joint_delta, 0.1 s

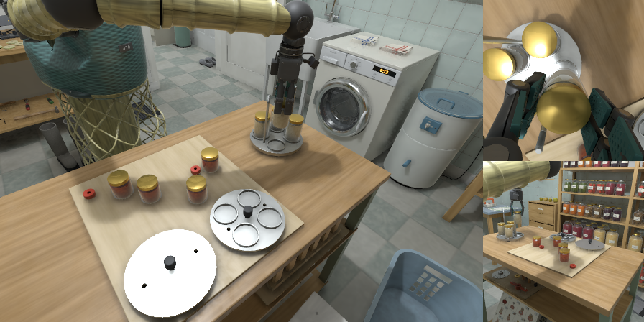R joints 105 14 73 72 109 83 -154, 878 47 183, 0 0 -100, 47 -88 0, 54. Torso joints 631. Base. Camera 1171 -624 565, -41 64 -65, 82 57 3

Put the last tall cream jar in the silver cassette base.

R478502489510483474507491 B500500500
